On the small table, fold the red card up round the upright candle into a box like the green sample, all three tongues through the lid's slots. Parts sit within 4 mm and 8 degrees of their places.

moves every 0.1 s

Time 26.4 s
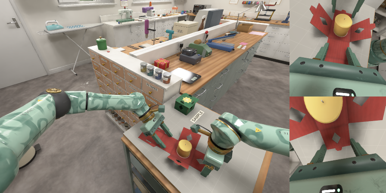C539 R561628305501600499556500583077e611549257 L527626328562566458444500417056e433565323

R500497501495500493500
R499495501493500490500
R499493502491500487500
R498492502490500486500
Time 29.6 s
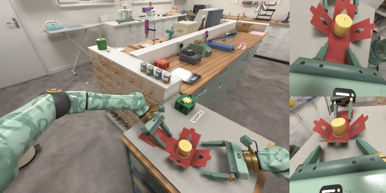C539 R559624309414542527530500595110e620581225 L527626328562566458444500417056e433565323

R503503507499498500500
R505505514499496500500
R497504516
R487502513
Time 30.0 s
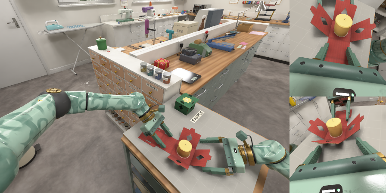C539 R558626314412542524526501596110e617581231 L527626328562566458444500417056e433565323

R484500503
R485500492
R487501487500504500500
R487501489500508500500
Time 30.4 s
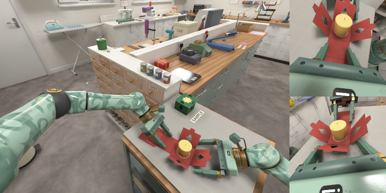C539 R552626312413543526529501596110e617583229 L527626328562566458444500417056e433565323

R489501494499513499500
R490501499499516499500
R490501503500517500500
R491500506500515501494
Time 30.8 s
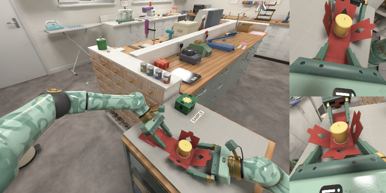C539 R547626311423543547552501585108e619584222 L527626328562566458444500417056e433565323

R495498508500509501500
R498496510500503500490
R496493511
R493492510500500500496
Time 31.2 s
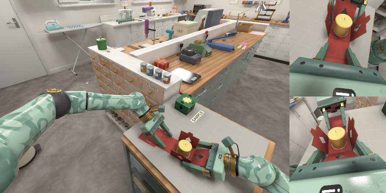C539 R545624315426543551557501582090e619584223 L527626328562566458444500417056e433565323

R489495510
R487500510
R487507510499499500497
R488508509
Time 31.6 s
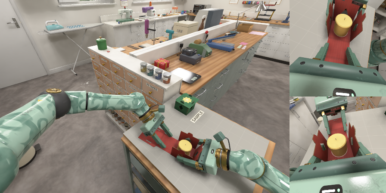C539 R540624319425543550556501583087e616584228 L527626328562566458444500417056e433565323

R492508506
R495506504
hold
hold
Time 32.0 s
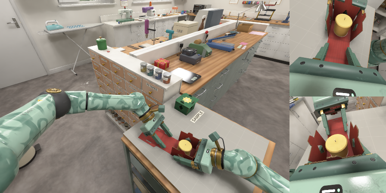C539 R538626320425543550556501583087e614586231 L527626328562566458444500417056e433565323

hold
R499500501500501500500
R498500502500501501500
hold
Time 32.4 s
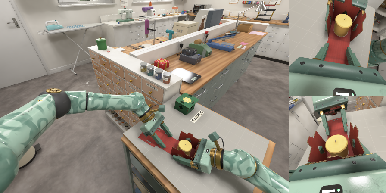C539 R537626320425542551557502582087e614586231 L527626328562566458444500417056e433565323

R500500501500500500490 L497507500501500503500
L493501501504500507500
L488495504507500512496
L481494511511500517500
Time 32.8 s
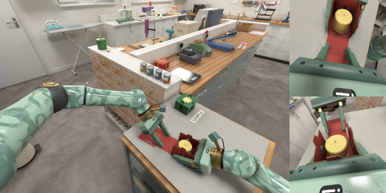C539 R537626320425542551557501582080e614586230 L523625329553576463444499417052e432560324

L474496517514500521496
L470498520515500523500e506464506
L468499521515500523496e509467505
L468500522515500522500e511472504
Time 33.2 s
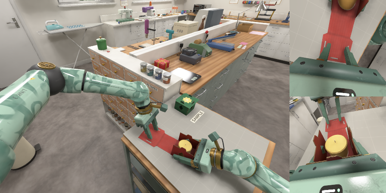C539 R537626320425542551557501582080e613586230 L512625337528594480444499417044e434546326

L468500522515500522496
L469500521515500522500
L472502519513500520500
L483508511508500512500
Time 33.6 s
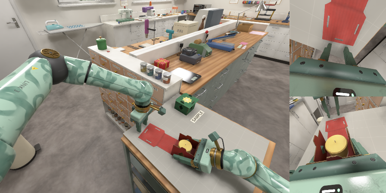C539 R537626320425542551557501582080e613586230 L498626347495600502445499417040e439537327

L494512504503500505500
L499509500
hold
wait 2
R499500499
